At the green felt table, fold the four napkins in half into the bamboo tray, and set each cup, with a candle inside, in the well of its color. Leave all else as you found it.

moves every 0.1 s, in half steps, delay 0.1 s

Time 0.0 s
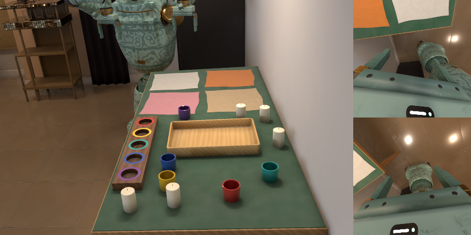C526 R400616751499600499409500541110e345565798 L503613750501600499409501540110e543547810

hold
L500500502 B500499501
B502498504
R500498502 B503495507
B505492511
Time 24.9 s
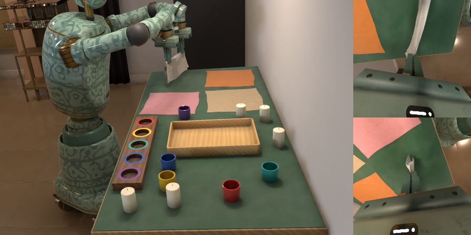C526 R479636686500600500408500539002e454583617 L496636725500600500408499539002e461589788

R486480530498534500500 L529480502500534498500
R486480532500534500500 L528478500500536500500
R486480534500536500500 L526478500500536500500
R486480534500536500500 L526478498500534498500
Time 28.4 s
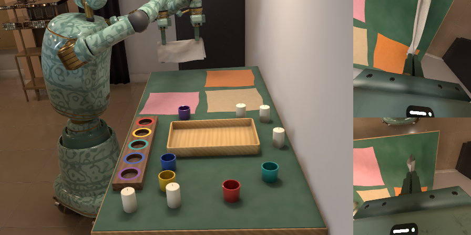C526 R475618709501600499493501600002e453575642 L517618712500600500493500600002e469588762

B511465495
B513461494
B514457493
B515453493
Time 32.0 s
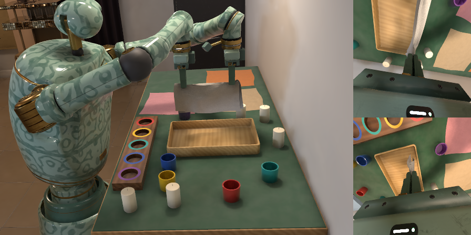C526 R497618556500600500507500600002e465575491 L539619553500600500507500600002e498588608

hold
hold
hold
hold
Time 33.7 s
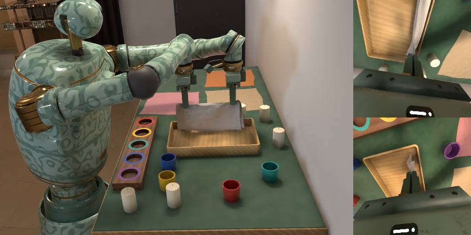C526 R497638554501600501507499600002e469587486 L540638551500600501506499600002e500602608

R496518474504500499500 L496518474504500497500
R496516474504500499500 L496516474504500499500
R496514472504500501500 L498514472506500499500
R498514472506500501500 L498514472506500499500
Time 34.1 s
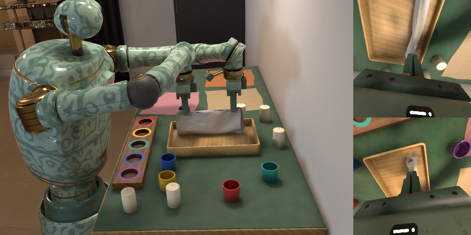C526 R497642548501600504506496600002e469591479 L540642546500600505506495600002e500604602

R498514474506500499500 L496514474506500499500
R496516474504500499500 L497516476
R497518476504500499500 L497516476504500497500
R497518476506500499500 L498518474506500499500
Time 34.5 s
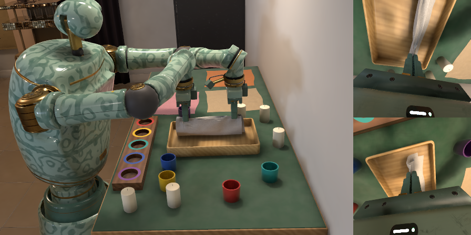C526 R497646542501600508506492599002e468595471 L539646540500600509506491599002e499605595

R497518476506500499500 L498518474508502499500
R497518476506500501500 L499518476506502499500
R497520476506500501500 L497518478506500497500
R497518478506500499500 L497518478506500497500
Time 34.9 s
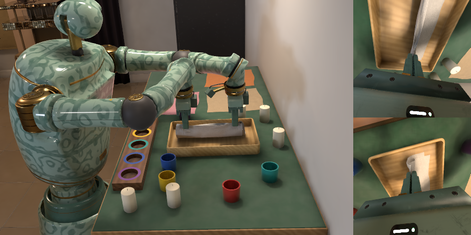C526 R496650537501599513506487599002e467599463 L539651534501599514507486599002e498606586

R495518478506500499500 L499518478506500499500
R497518478506500499500 L499518480506500499500
R497520480506500499500 L499518480
R498518482 L499516480504500497500
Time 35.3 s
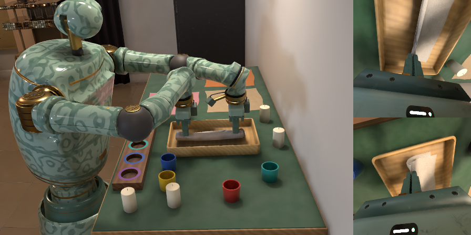C526 R496655532501598518506482598002e464603456 L538655530501598518507482598002e495607578

R498518484502500500500 L498516482
R496516486502500500500 L498514486
R497512490 L499512490502500500500
R499508494 L499508494
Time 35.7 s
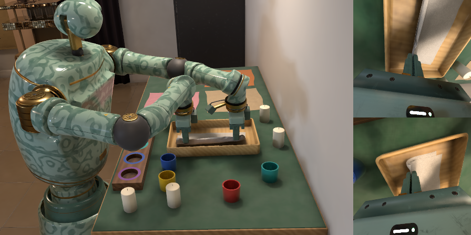C526 R496659528502598520506480598002e462607452 L538659526502598520506480598002e493609572

R497504496 L499504496
R498502498
hold
L500498500
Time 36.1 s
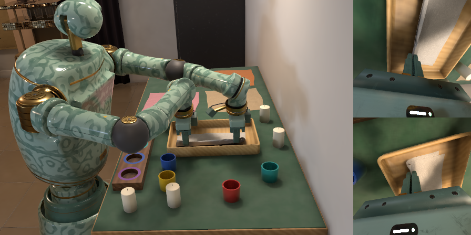C526 R496660527502598520506480598002e462608451 L538661525501598521506479598002e492609570

hold
hold
R498498500
R498498500502500500510 L500498500500500500510
R498498500502500500509 L500498500500500500509
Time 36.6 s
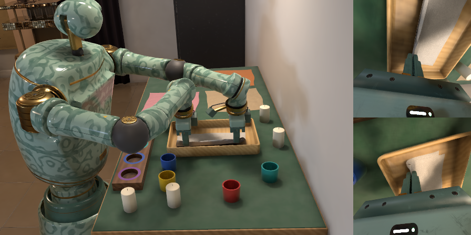C526 R496660527502598520506480598002e462608451 L538661525501598521506479598002e492609570

L498498498
hold
R500498500498500500511 L498498500500500500511
R500496498 L498496500
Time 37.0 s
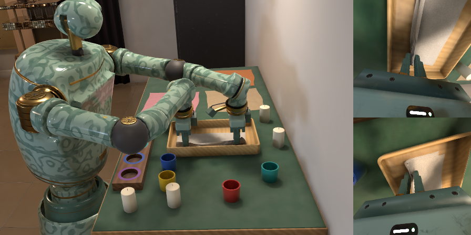C526 R496660527502598521506479598011e462608451 L538661525501598521506479598011e492609569

R497496496498500500515 L500496498498500500511
R497494494496500501500 L499494492494500499500
R499490490492500501500 L496490488492500499500
R498484488488500502500 L497484490488500502500
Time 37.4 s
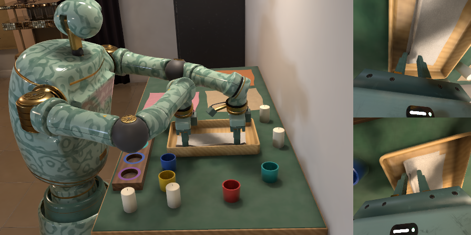C526 R496659526502598519506481598026e462607451 L538660524501598519506481598026e492609570

R499476490486500500513 L499478490486500502512
R497468496484500500500 L497468496484500502500
R498462502484500500507 L497462505484500500508
R500456514486500502500 L498456514486500500500
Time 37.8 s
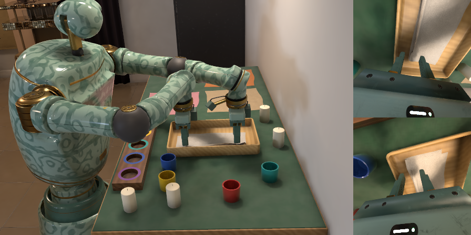C526 R495655524501600509506491599039e463600454 L538655522500600509506491599038e494607574

R501450524488500502500 L501450524488500502500
R501442534 L501442534
R500438542 L502440542
R500440546498500500500e506468548 L502440546
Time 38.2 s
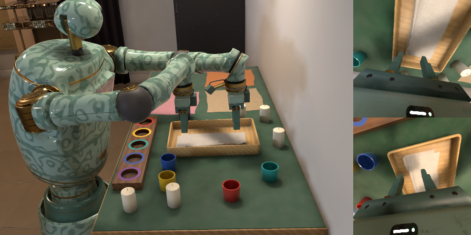C526 R496644529500600500506500600046e466590463 L539644527500600500506500600046e497604585

R500446544 L502444544
R501458534 L501458534
R499472520 L499474520
R499486508 L501488508500500502500
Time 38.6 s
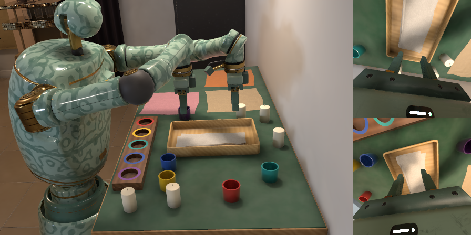C526 R496632538500600499506501600046e467583472 L539633536501600500506500600046e499598593

hold
hold
hold
B499501500
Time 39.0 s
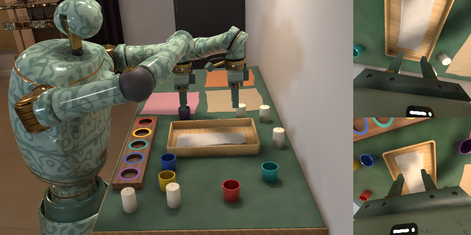C526 R496631539500600499506501600046e467582474 L540631537500600500506500600046e499597593

L498498500 B496506500
B493512499
B489518498
B485523497
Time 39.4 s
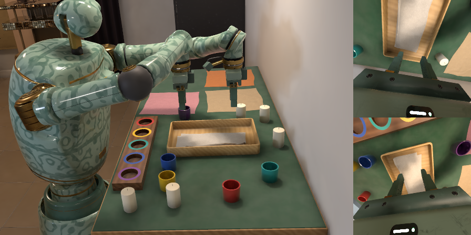C526 R495631543500600499507501600046e466582476 L538631540500600500507500600046e498596596

B481528497
B478533497
B476538496
B474541496
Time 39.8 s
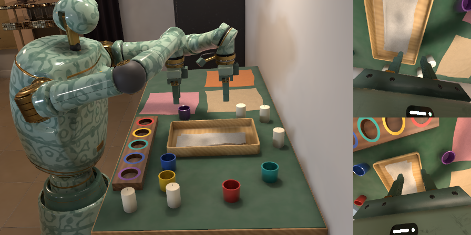C526 R489631557500600499508501600046e460582489 L533631554500600500508500600046e493596609

B472543496
B471545496
B470547495
B470547495
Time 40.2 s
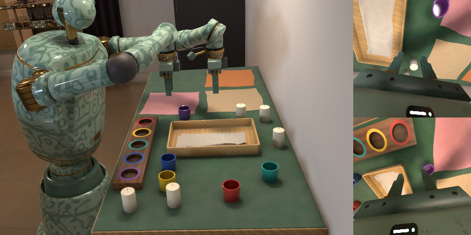C526 R482631578500600499509501600046e452582510 L526631574500600500509500600046e487596629

B470547495
B471545496
B473543496
B475540496
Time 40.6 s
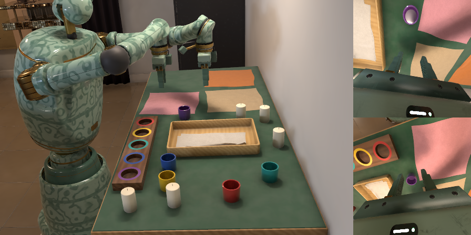C526 R475631599500600499510501599046e444582532 L518631595500600500510500599046e480596650

B476536496
B479532497
B482528497
B486522498
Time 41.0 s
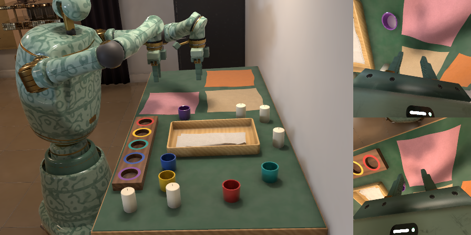C526 R469631616500600499511501599046e437582549 L513631611500600500511500599046e475597667

B490516499
B493510499
B497505499
hold
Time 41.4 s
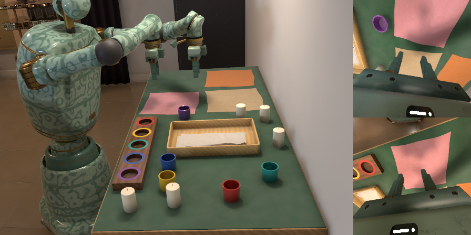C526 R467631622500600499512501599046e434582558 L510631617500600500512500599046e473597676

hold
hold
hold
R497506505 L495506505
